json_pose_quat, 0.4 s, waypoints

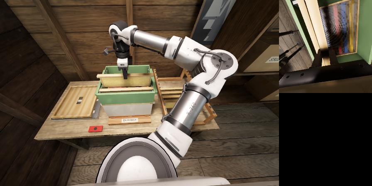R 687 54 388, 0 0 -100, 100 -1 0, 21. Base. Camera 248 -4 733, 65 -4 -76, -5 -100 0
{"arm": {"position": [0.687, 0.054, 0.388], "rotation": [0.001, -0.710, -0.704, 0.000], "gripper": 0.021}, "base": [0.000, 0.000, 0.000]}

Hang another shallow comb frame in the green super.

{"arm": {"position": [0.686, 0.054, 0.338], "rotation": [0.001, -0.710, -0.704, -0.001], "gripper": 0.000}}
